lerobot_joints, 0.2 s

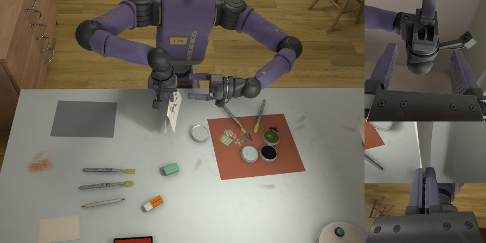R joints 116 43 -94 112 -73 79 75, 358 -70 139, 3 23 -97, -12 -97 -23, 2. L joints 98 51 -93 104 -5 44 90, 366 -5 208, -12 -99 -9, 99 -12 0, 68. Torso joints 246. Camera 983 -156 958, -54 12 -83, 8 99 9
{"right_j1.pos": 115.6, "right_j2.pos": 43.1, "right_j3.pos": -94.3, "right_j4.pos": 111.6, "right_j5.pos": -72.8, "right_j6.pos": 79.2, "right_j7.pos": 75.0, "right_grip.pos": 3, "left_j1.pos": 97.8, "left_j2.pos": 50.8, "left_j3.pos": -93.2, "left_j4.pos": 104.0, "left_j5.pos": -5.2, "left_j6.pos": 43.6, "left_j7.pos": 89.7, "left_grip.pos": 100, "t1.pos": 246.3}

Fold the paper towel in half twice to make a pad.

{"right_j1.pos": 115.9, "right_j2.pos": 40.3, "right_j3.pos": -98.6, "right_j4.pos": 111.6, "right_j5.pos": -76.6, "right_j6.pos": 84.3, "right_j7.pos": 77.0, "right_grip.pos": 7, "left_j1.pos": 97.8, "left_j2.pos": 50.8, "left_j3.pos": -93.2, "left_j4.pos": 103.9, "left_j5.pos": -5.2, "left_j6.pos": 43.7, "left_j7.pos": 89.7, "left_grip.pos": 100, "t1.pos": 246.3}
